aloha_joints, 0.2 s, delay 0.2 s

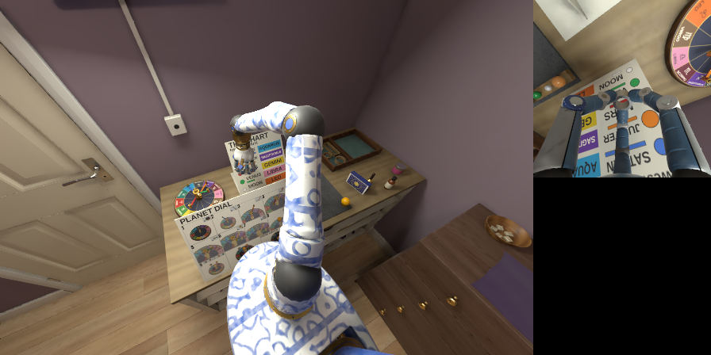R joints 39 44 42 90 -33 59 -14, 562 -95 180, 0 0 -100, 89 45 0, 20, tips 0 -17 145, 16 9 146, -16 10 146. Torso joints 588. Base. Camera 7 112 809, 56 -33 -76, -50 -87 0
[0.679, 0.764, 0.734, 1.575, -0.573, 1.029, -0.243, 0.14, 0.000, -0.017, 0.145, 0.016, 0.009, 0.146, -0.016, 0.010, 0.146, 0.588, 0.000, 0.000, 0.000]

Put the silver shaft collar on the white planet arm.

[0.449, 0.834, 0.699, 1.490, -0.580, 1.029, -0.075, 0.04, 0.000, 0.007, 0.131, -0.014, -0.008, 0.123, 0.014, -0.008, 0.124, 0.588, 0.000, 0.000, 0.000]
